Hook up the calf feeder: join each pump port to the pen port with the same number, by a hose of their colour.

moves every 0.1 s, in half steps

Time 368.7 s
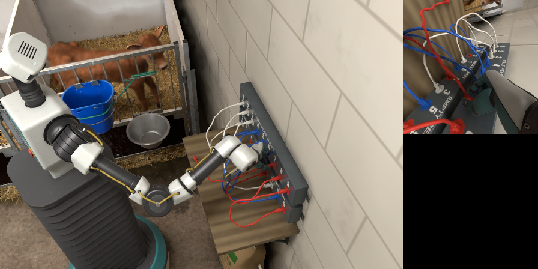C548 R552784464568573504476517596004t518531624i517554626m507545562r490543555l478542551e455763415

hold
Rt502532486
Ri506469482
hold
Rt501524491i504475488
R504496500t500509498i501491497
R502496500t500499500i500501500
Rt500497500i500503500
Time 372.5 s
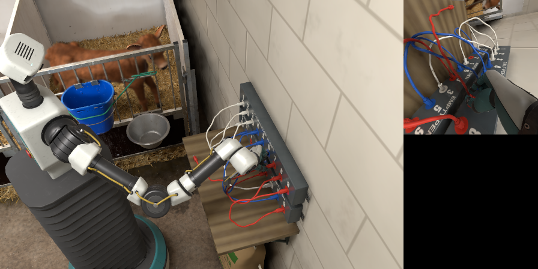C548 R550785461566575506473517595000t517541622i516557625m507545563r490543556l478542551e456762415

hold
hold
Ri504478490
R520492507t500515494i503481492m500499501r500499501l500500501
R512494505t499503499i501492497m500501504r500500503
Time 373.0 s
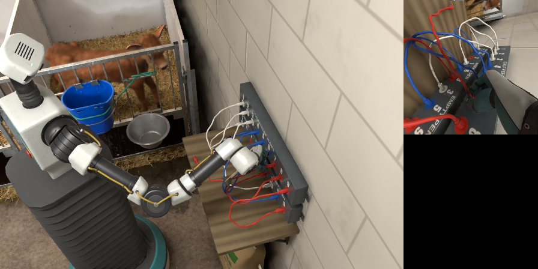C548 R550785461567574506472517595000t518541622i516557625m507545563r490543556l478542552e456762415

R504496502t497491502i499504500m500499509r500498508l501498504
R496492502t497488502i499508501m500499509r500498508l501497507
R482472501t497488501i498510501
R470450502t498493501i498509501m499499503r500499503
R466442500500502500500t499498500i499503500m499500502l500500502
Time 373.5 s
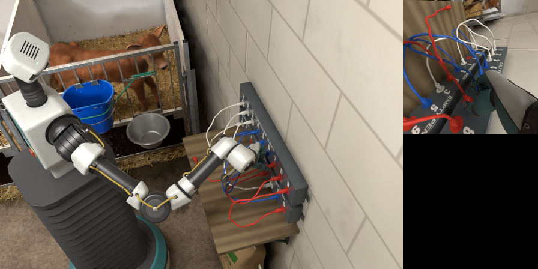C548 R548779462568573506473517595012t515527624i515566625m506543574r490540566l479539559e454759407

R466444498502504502500t500501500i500499500
R460446500507510510500
R449446509511516519500
R439462521513520525500
R434482533513522529500
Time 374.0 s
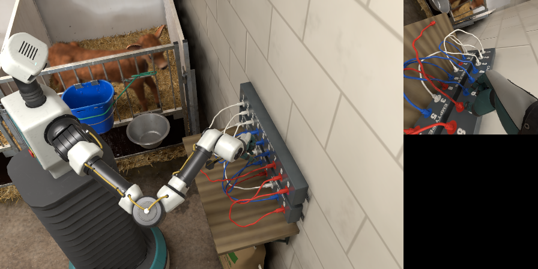C548 R535769464558581503484508598011t515529624i515565625m506544574r490540566l478539560e452748396

R434498539512522531500
R436502539512524531500
R436506539512524531500
R438508539510524531500
R438512539508524532500
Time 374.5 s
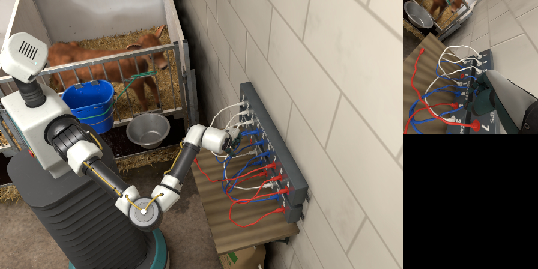C548 R519771473536593502504496600010t515529624i515565625m506544574r490540566l478539560e450746392

R438512541508526532500
R438512541508526530500
R436514543508526530500
R434516543506528530500
R434516543507528528500
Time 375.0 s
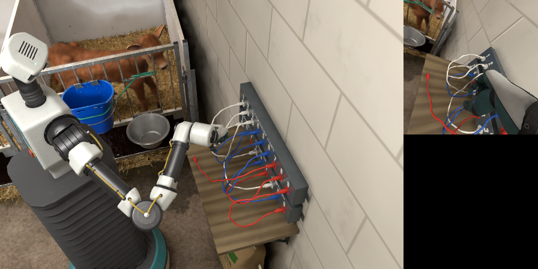C548 R502775483510599503528494596010t515529624i515565625m506544574r490540566l478539560e449756397

R434516543509528528500
R434520541509528528500
R434522541509528528500
R434526543511526529500
R436528543513526527500
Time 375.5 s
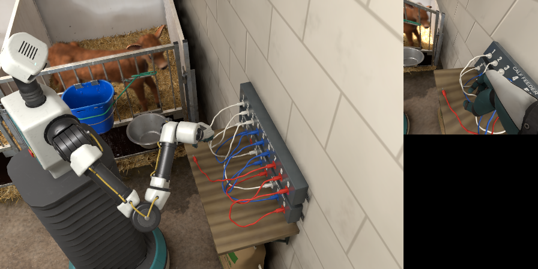C548 R486781492489599511550496587010t515529624i515565625m506544574r490540566l478539560e443771405

R438532541515526525500
R440538537517528525500
R444542533519528523500
R451546525521528519500
R457550518521528517500
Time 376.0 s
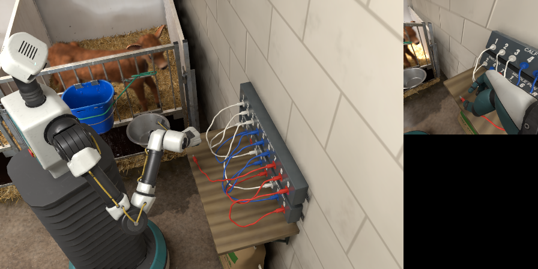C548 R471792502474591532571496570010t515529624i515565625m506544574r490540566l478539560e428787411

R466558506521528517500
R474562497521530515500
R487568489519532515500
R499570490519530515500
R522576497519526517500
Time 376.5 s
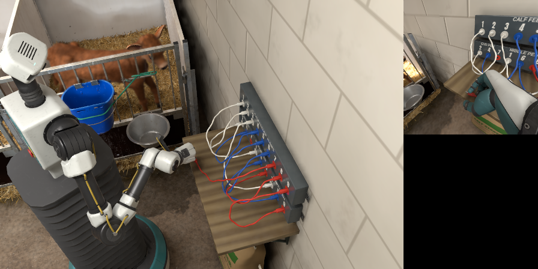C548 R467808501473579555587496548010t515529624i515565625m506544574r490540566l478539560e408793405

R542582504517522517500
R552572511511516513500
R549556515
R535536512
R524520509
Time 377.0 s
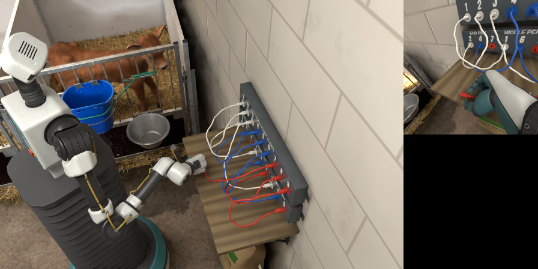C548 R478823503473573562592500540010t515529624i515565625m506544574r490540566l478539560e407796411

R510508505
hold
hold
R498498502500500500500
hold
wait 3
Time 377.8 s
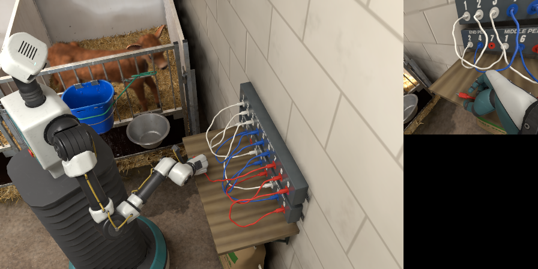C548 R479824504473573562592500540010t515529624i515565625m506544574r490540566l478539560e407796412

hold
R500498502
hold
hold
R500498502
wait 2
R501504516500504500500
R503512528500506500500
R502516538500508500500
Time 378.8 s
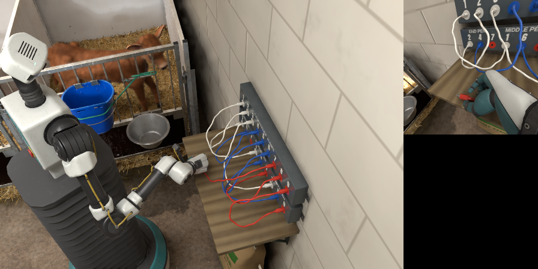C548 R480826507474573563593500538010t515529624i515565625m506544574r490540566l478539560e406798417

R502516534500506500500
R501524522500504500500
R502532508
R500532502
R498524502
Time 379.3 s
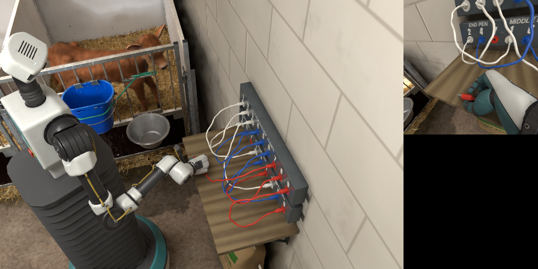C548 R480833511476573564593500536010t516529624i515565625m506544574r490540566l478539560e403801425

R498512502
hold
Rt498504500i500495500
hold
Rt498505500i500494500
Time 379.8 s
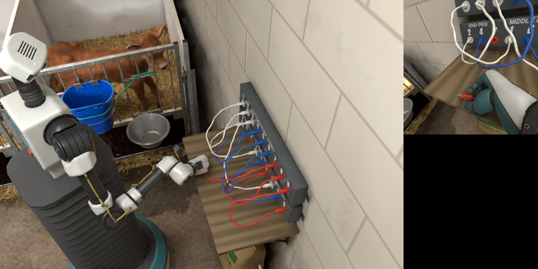C548 R480833511476573565593499536007t517531625i516562626m506544574r490540566l478539560e403801425

Rt498505500i500493500
Rt498505500i500493500
Rt498501499i501491499
Rt499510497i502488496m500500499l500500499
Rt500523492i504475490m501500497r500500497l501501498
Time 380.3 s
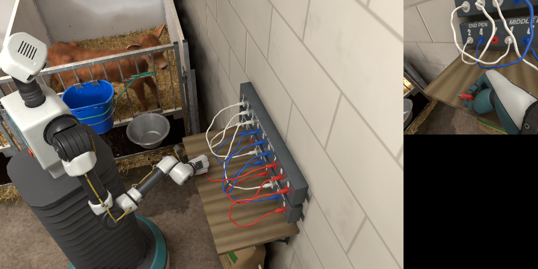C548 R481833511477573565594499535003t517533625i516558627m506544574r490540566l478539559e403801425

Rt502534485i506466482l501500497
Rt502536483i506464480m500500497r500500497l501500497
Rm500500497r500500497
Rm500500497r500500497l501500498
Rm500500497r500500497l500500498
hold
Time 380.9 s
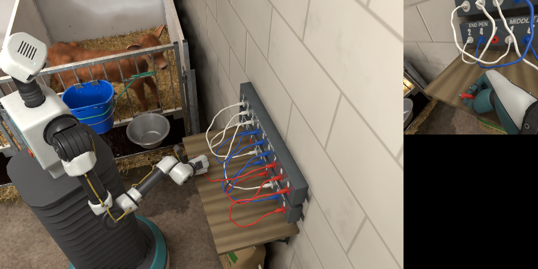C548 R480833511476573565593499536001t517534625i517557626m506544568r490540560l479539554e403801425

Rm500500497r500501497l500500498
R498506500498502502500
R496494498498508502500m500500497l500501498
R494478496498514502500
R496460492500522502500m500501498r499501499l500501499
R499450486500530504500t502528488i505470486m500501498l500501499
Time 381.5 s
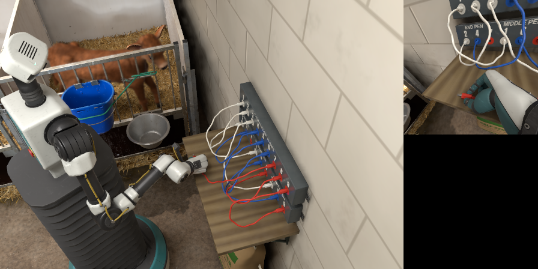C548 R480830510481573566596500527001t516535624i516557626m506544564r490541557l479540552e399802425

R501450482502536506500t501520493i504478491m500501498r500501498
R503454478502538508500i503479492r500501499l500501499
R503458476503538510500t502523492i505475490r500501499
R505460476503536510500t502527490i505472488r500501499
R505462474503536512500t503530487i506469485r500501500
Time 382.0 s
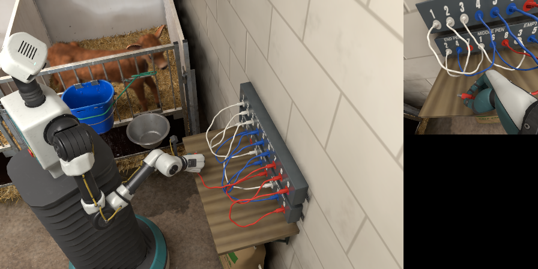C548 R482819504498571571600507496002t516534625i516558627m506545562r490542556l478542551e393803427

R507462474503536514500t503533485i507466482m500500501
R507462474503538514500t502525490i504473488
R509464476503536514500t502520493i504479491m500500499r500501499
R511466477503536516500t502518494i503481492m500500499
R515466479503536516500
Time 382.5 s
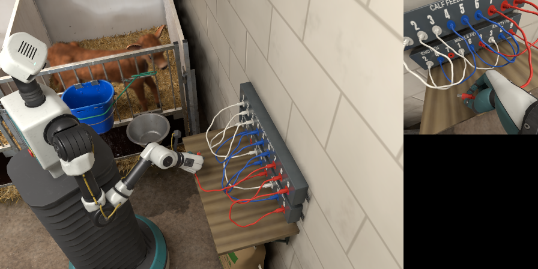C548 R485810497512569572592520465002t515534625i516558627m507545562r490544555l478542551e393803430

R519470483501536514500t502520493i503478492m500500501
R523472487501536514500r499500500
R524476491501536514500t503518494i502480492
R526480495501538512500
R528486499501538512500
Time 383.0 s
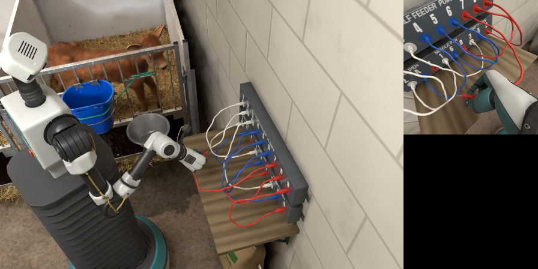C548 R491804493526570567573532439003t515534625i516558627m507546563r489544555l478542551e400804441

R528490503501538512500
R528494507499538510500
R527500513497538510500
R531502520496538508500
R537504526494536506500
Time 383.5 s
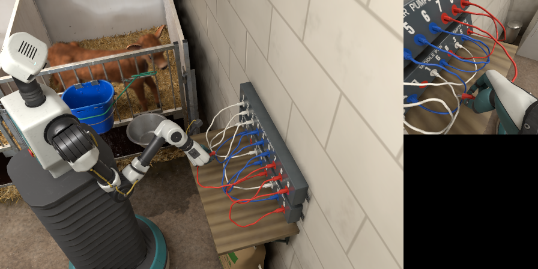C548 R499803495540573556546537419003t515534625i516558626m507546563r489544555l478542551e407801457

R546508534490536499500
R556512545486534495500
R563520559485526489500
R566526572485516483500
R562534573489508483500t502520493i504478492
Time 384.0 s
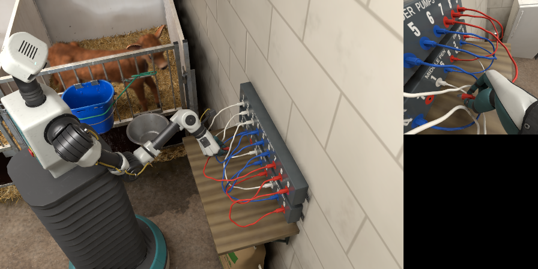C548 R515808506556575536525525407003t515534625i516558626m507546563r489544555l478542551e416793475

R558536569493504486500t503524491i505475490
R555532551499500490500t503527489i505472487
R552524535t504530487i506468485
R541512518t505533485i507466482
R526504509t506536483i507463480
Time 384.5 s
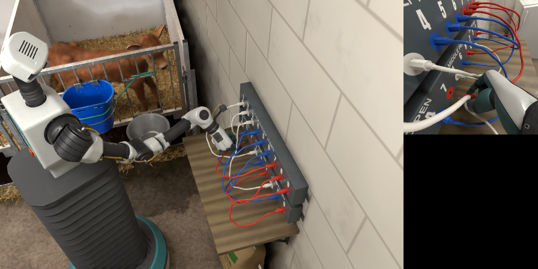C548 R529816518562572533526521406002t512535625i516557627m507546563r489544555l478542551e426784483

R510500505t506533485i506466482
Rt506525490i505474488m500500499
hold
Rt507528489i505470486
R498496500t507532487i506467484
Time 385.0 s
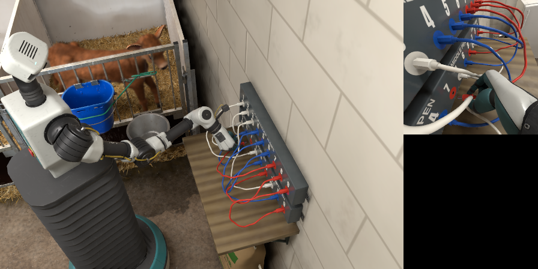C548 R530816518561572533526521406002t511535624i516557627m507546562r489544555l478542551e428783484

Rt508534484i507465481
Rt508536483i506463480m500500501
hold
Ri507463480
R496494500
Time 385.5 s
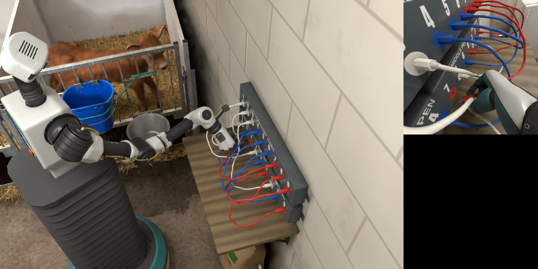C548 R531816518561572533526521406000t506536624i517556626m507546563r489544555l478542551e428783483

hold
hold
Rt510513493i502492494m500499500
Rt509512495i501493496
hold
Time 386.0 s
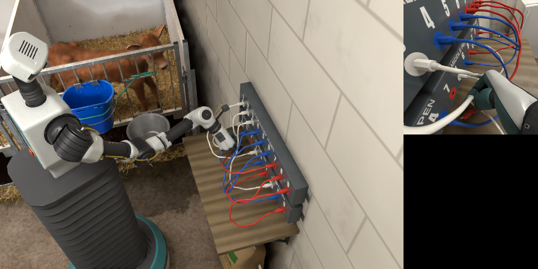C548 R530816518561572533526521406000t509556616i521531615m507546563r489544555l478542551e428783483

Ri502492495
Rt508512494i502491494
Ri502491493
hold
hold
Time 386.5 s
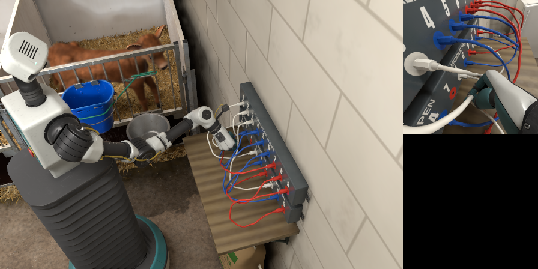C548 R530816518561572533526521406000t509556617i520531616m507546563r489544555l478542551e428783483

R484492495t509511494i502494495
R468488490t508504499i500500501m500499499
R455482482t507498502i499506504r500500499l500501499
R449476473t508501501i500501501l500501500
R456476470t508506497i501495496r501500500
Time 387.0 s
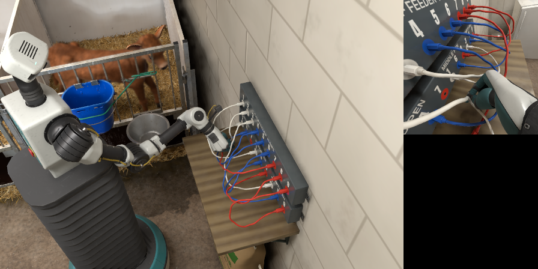C548 R522813514561572533526521406000t509554618i520534618m506546563r490543555l478542550e421788481

R473484483t508510495i502492495r500500501l501500501
Rt509513493i502491494
Rt509514493i502490493
R498496500m500499500
R487490487
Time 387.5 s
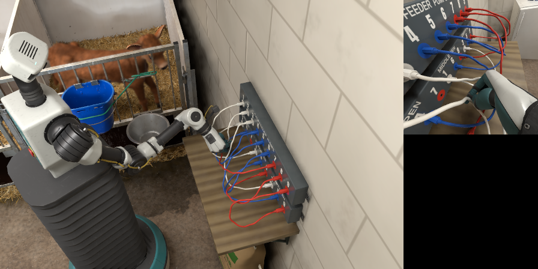C548 R520812512561572533526521406000t509556617i520531616m506546562r490543556l478542551e418790479

R473480471i502492494
R456470454
R441466443
R433468442
R432470450t509512494
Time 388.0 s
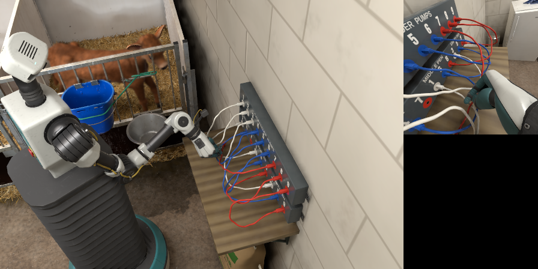C548 R508805500561572533526521406000t509557616i521531616m506546563r490543556l478542551e409796473

R452478467
R475490487
Rt507507497i501497498m500500498r500501498l500500499
Rt506499501i500504503m500501498l500501498
Rt505491504i499512507r500501498
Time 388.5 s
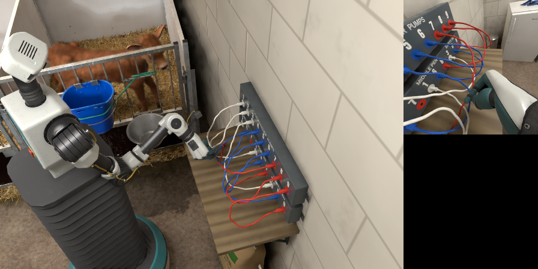C548 R503803497561572533526521406000t510556617i520534618m506547562r490544554l478543550e404798471

Rt504484506i498517508m500500498
Rm500498501r500499502l501499502
R498496500498496500500t504488504i500514505m500498503r500499501l500499501
R500496500490486499500t504487504i499516505m500499505r500499503l501498503
R500498498484474499500t504482504i498523505m500499506r500498507l501499504
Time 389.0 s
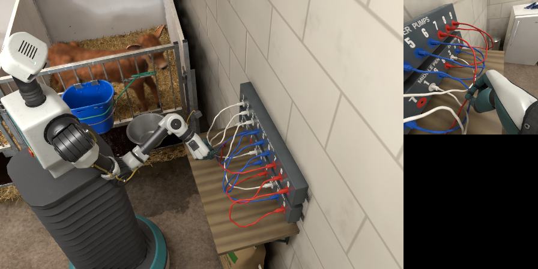C548 R503803497559573534532517407000t509544621i519546623m506545565r490543557l478541552e404798470

R500498498480468499500t504481503i498524504m500499507r500497508l501498508
R500498498480466497500t503487502i498515502m500500506r500498507l501498506
R500498498480468497500t501495501m500500505r500499504
R500498498480468497500t501499501i499501500m500499504l500500502
R500498498480468499500m500500502l500500501
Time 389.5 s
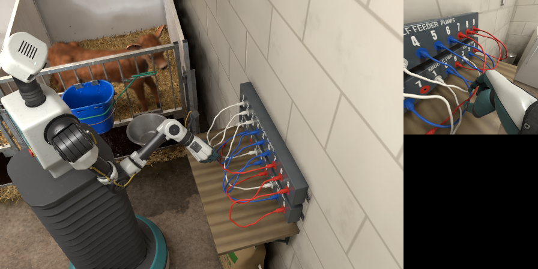C548 R504804497550578536557501418013t513527624i516567626m506544574r490540565l479539559e402800465

R502498498480468499500t501501500i500499499m500500501
R500498498480468499500i499499500
R500500498480468497500t501501500
R500498500480468497500
R500498500480468499500
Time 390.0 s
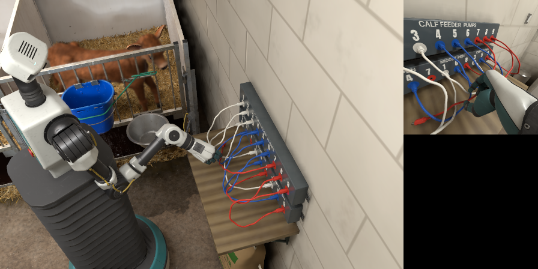C548 R504805496542584535576489436012t514528624i515566626m506544574r490540566l479539559e401802459

R502498500480468499500
R502498500480468499500
R500498500480468499500
R500498500480468497500
R500498500482468497500
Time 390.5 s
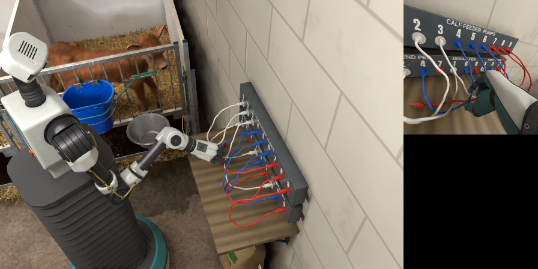C548 R504805496533589530591478465011t514528624i515566626m506544574r490540566l479539559e403802453

R500498500482468499500
R500498500480468499500
R500498500482472499500
R500498500490482499500
hold
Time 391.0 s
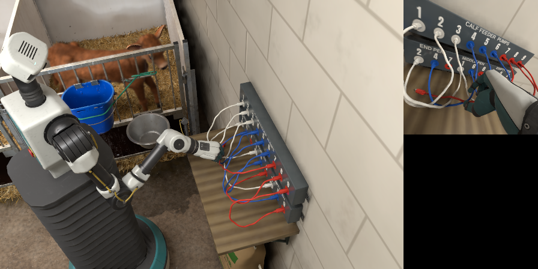C548 R505805495528593525596474489011t514528624i515566626m506544574r490540566l479539559e406802447

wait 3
R498498502
hold
R498500502
hold
R498498502
hold
hold
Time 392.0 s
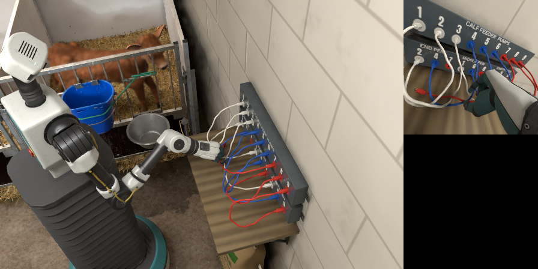C548 R505806495528593525596474489011t514528624i515566626m506544574r490540566l479539559e406802447

R505518510
R513540519
R513548519
R511538515
R508526508
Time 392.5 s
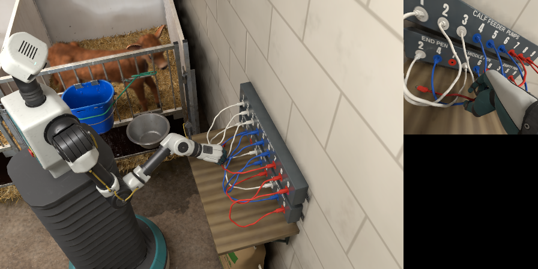C548 R508815499527593525596475489011t514528624i515566626m506544574r490540566l479539559e406802449

R506518506
hold
Ri500499499
R498498500
Rt500504500i500494500
Ri500496500
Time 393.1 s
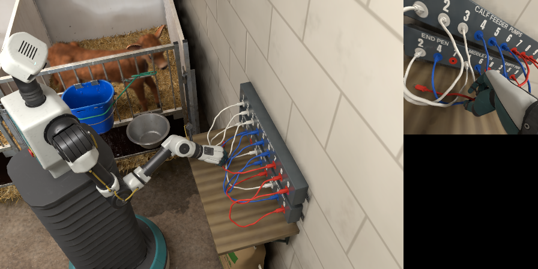C548 R508817499528593525596474489009t515529624i516564625m506544574r490540566l479539559e406802449

Rt500504500i500495500
Rt500504500i500495500
R498496502t500504500i500495500
Rt501504500i501494500
Rt501504500i501494500
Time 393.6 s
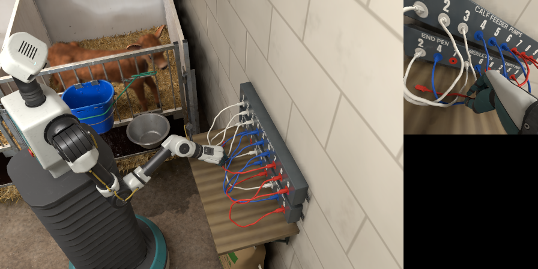C548 R508817499528593525596474489000t515536624i516555626m506544574r490540566l479539559e406802449

Rt500504500i501494499
Rt500504500i501494498
Rt500506500i501494498
Rt500507500
Rt500508499
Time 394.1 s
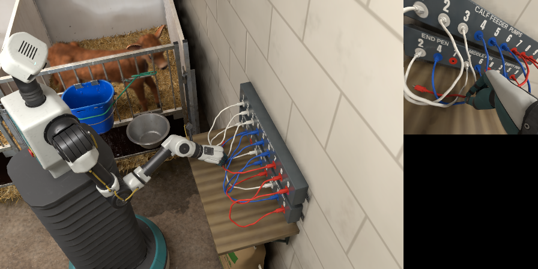C548 R508817499528593525596474489000t515539626i517551625m506544574r490540566l479539559e406802449

Rt500509499
hold
Ri500498500
Rt502509497i501494498
Rt502513495i501489496m500499497r500501498l500500498
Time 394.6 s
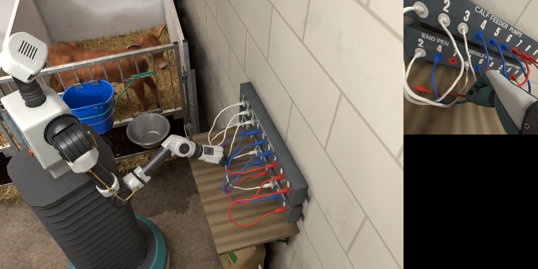C548 R508817499528593525596474489000t514543626i517552626m506544574r490540566l479539559e406802449

Rt502516495i502485495m500500497r500500497
Rm500500497r500500497l501500497
Rt503515495m500500497r500500497
R498492500t504516495m500500497r500500497l501501498
R496480496m500500497r500500497l500500498
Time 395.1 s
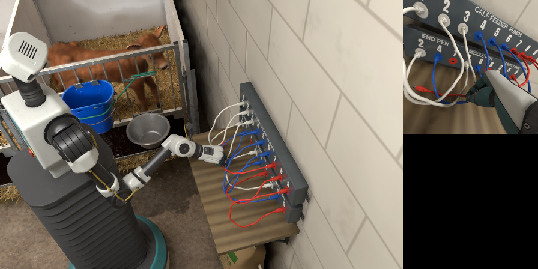C548 R508816499528593525596474489000t512543625i516552626m506544569r490540561l479540555e406802449

R495466490m500500497r500500497l500500498
R493454482m500500497r500501497l500500498
R493454478m500500497l500501498
R491460478m500500497r500501498l500501498
R493472484498500500500r499501499
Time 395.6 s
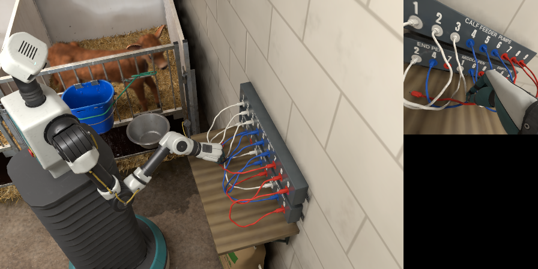C548 R507807494528593525596474489000t513543625i516552626m506544564r490541557l479541552e408802445

Rm500501498r499501499l500501499
R498494500t502500499i500499500m500500503r500500503l500500502
Rt502499499m500499506r500499505l501499504
Ri501500500m500499507r500499506l501498505
Rt502504498i501497499m500500505r500500504l500499504
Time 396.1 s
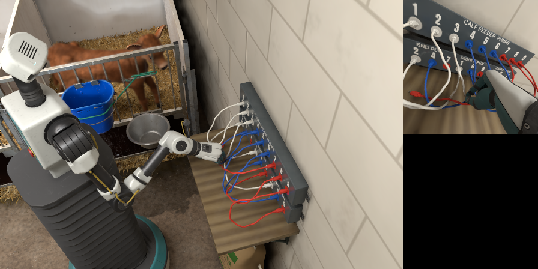C548 R507806493528593524596474489000t513540625i517551626m506544570r490540562l479539556e408802445

Rt502506498i501496499m500500502l500500502
Rt501505498i500499499
Rt501504499i500501500m500500501r500500501
Ri500500499
Rt501502499i500502500m500500501l500500501
Rm500500501r500500501
Ri500503501m500500501
Rt502504499i500501500m500500501r500500501
Rt501506499i500499500
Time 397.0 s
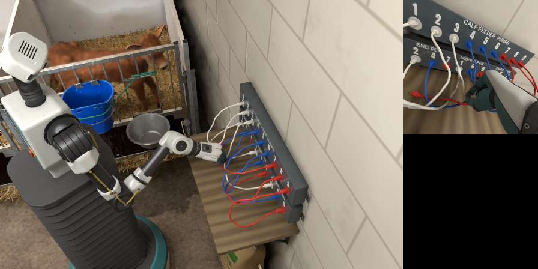C548 R507806493528593524596474489000t514539624i518551625m506544573r490541565l478540559e408802445

R498498502t501507498i500497499m500500499r500500499
R498504508t501502499i500502500m500500499r500500499
R499514514500500502500t501493500i499509501m500500501r500500501
R503528528499500510500t501488500i498513500l500499501
R506538534499500516500
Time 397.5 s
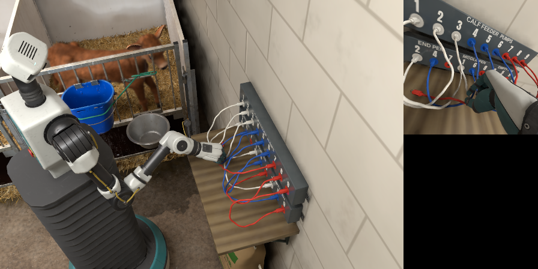C548 R507808495527593524596475489000t514537624i517556626m506544574r490541565l478540559e408802448

R508540530499500514500
R507538518
R503532510t501500500
R502524506
R502516504
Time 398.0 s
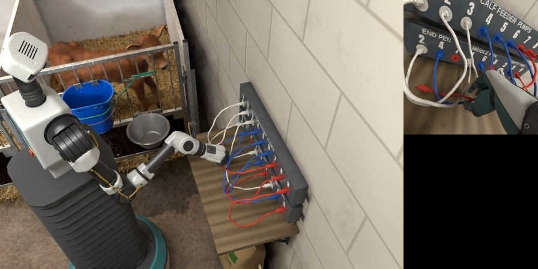C548 R509819501519595524598483489010t515529624i516564626m506544574r490541566l478539560e409801452

R502510504t500501500i500499500
R500504502
hold
hold
hold
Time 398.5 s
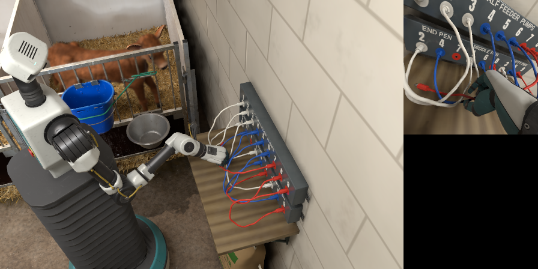C548 R509821501519595524598483489009t515530624i516563626m506544574r490541566l478539560e409801452

R500502500500500508500
R502508502501500514500
R506510502503502518500
R504510502503500518500
R502506502501500514500
